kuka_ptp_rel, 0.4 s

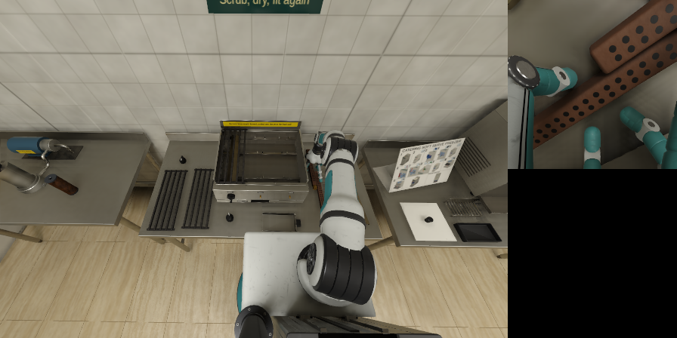R joints 15 90 46 -1 48 -104, 689 -174 28, -6 0 -100, 0 100 0, 58, tips 0 -36 145, 111 -36 131, 22 30 146, -22 31 146, -112 -36 130. Torso joints 871. Base. Camera 14 186 1044, 54 0 -84, 1 -100 0

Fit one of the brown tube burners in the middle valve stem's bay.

PTP_REL {A1 0.01, A2 1.97, A3 -2.34, A4 0.01, A5 0.36, A6 -0.02}
GRIP(53.7)
SET_thumb({thumb_x 0.0, thumb_y 5.6, thumb_z 0.0})
SET_index({index_x 0.3, index_y 0.5, index_z 0.2})
SET_middle({middle_x -3.8, middle_y -4.4, middle_z -0.9})
SET_ring({ring_x 3.5, ring_y -5.5, ring_z -0.9})
SET_little({little_x -1.1, little_y 0.5, little_z 0.3})
